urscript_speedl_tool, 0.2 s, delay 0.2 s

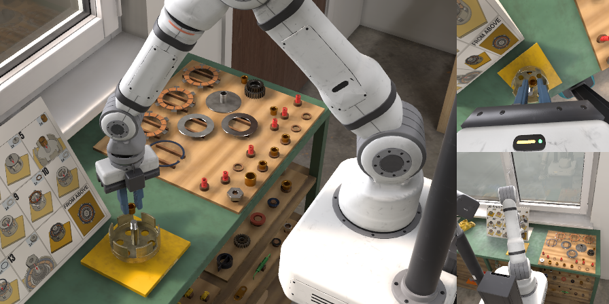R -168 1076 1057, 1 100 -1, 88 0 48, 18. Base. Camera 1192, 1 66 75, 100 -2 0

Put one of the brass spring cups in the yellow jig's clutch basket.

speedl(in_tool([-0.001, -0.020, 0.026, 0.00, 0.00, 0.00]), a=5)
rq_move(229)
set_base([0.000, 0.000, 0.00])
